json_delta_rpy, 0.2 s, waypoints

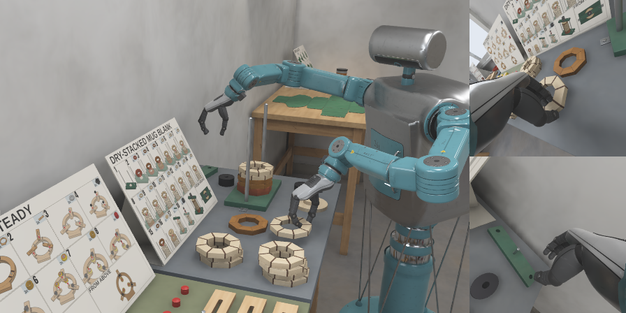R 656 -300 173, 0 0 -100, 91 -42 0, 41, tips 15 19 125, 21 75 125, 4 75 125. L 508 198 47, 0 -1 -100, -98 -17 0, 19, tips 15 -29 124, 21 -62 126, 4 -63 125. Base. Camera 1035 1387 652, -25 -92 -31, -97 25 4

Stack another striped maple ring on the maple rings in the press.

{"right": {"position": {"x": -0.2, "y": 0.6, "z": 0.6}, "rotation": {"roll": 0.0, "pitch": -0.1, "yaw": -0.6}, "thumb": {"thumb_x": 0.2, "thumb_y": 0.0, "thumb_z": 0.1}, "index": {"index_x": 0.0, "index_y": -0.3, "index_z": 0.0}, "middle": {"middle_x": 0.0, "middle_y": 0.1, "middle_z": 0.0}}, "left": {"position": {"x": -9.5, "y": -91.5, "z": 40.3}, "rotation": {"roll": 0.2, "pitch": 0.1, "yaw": -5.3}, "grip": 0.04, "thumb": {"thumb_x": 2.0, "thumb_y": -20.0, "thumb_z": -6.0}, "index": {"index_x": -0.5, "index_y": 14.7, "index_z": -5.1}, "middle": {"middle_x": 0.2, "middle_y": 6.7, "middle_z": -2.7}}, "base": {"forward": 0.2, "left": 0.3, "turn_left": 0.0}}
